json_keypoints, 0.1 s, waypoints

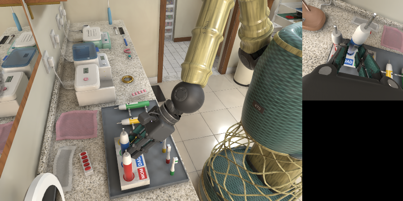R 750 73 921, 67 -7 -74, -10 -100 0, 25. Camera 826 460 1428, -25 -73 -63, -95 32 1
{"arm": {"points": [669.6, 81.5, 1009.9, 752.5, 95.9, 921.3, 748.2, 50.9, 921.5]}}

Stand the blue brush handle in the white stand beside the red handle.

{"arm": {"points": [671.3, 81.2, 1002.9, 753.1, 83.0, 914.5, 751.1, 62.8, 914.6]}}
